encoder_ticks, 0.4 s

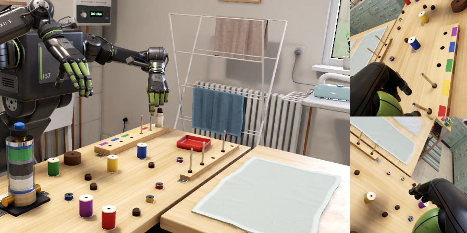R joints 94 62 -62 127 77 -98 61, 417 -231 241, 0 0 -100, 100 0 0, 96, tips 15 -12 123, 21 106 124, 4 106 125, -13 107 122, -28 104 102. L joints 57 65 -51 127 80 -65 8, 402 179 99, 0 -5 -100, -66 75 -4, 17, tips 15 -24 124, 15 -70 125, 7 -43 72, -9 -40 63, -22 -39 58. Torso joints 392. Base. Camera 1218 -1018 476, -49 83 -26, 85 53 6
3121,2749,1345,3490,2928,934,2737,96,15,-12,123,21,106,124,4,106,125,-13,107,122,-28,104,102,2691,2793,1467,3493,2963,1307,2139,17,15,-24,124,15,-70,125,7,-43,72,-9,-40,63,-22,-39,58,392,0,0,2048

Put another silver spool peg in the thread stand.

3117,2750,1343,3492,2924,938,2737,96,15,-12,123,21,106,124,4,106,125,-13,107,122,-28,104,102,2826,2722,1483,3425,2987,1181,2219,15,15,-25,125,15,-68,126,6,-43,74,-9,-41,66,-21,-39,59,394,0,0,2048
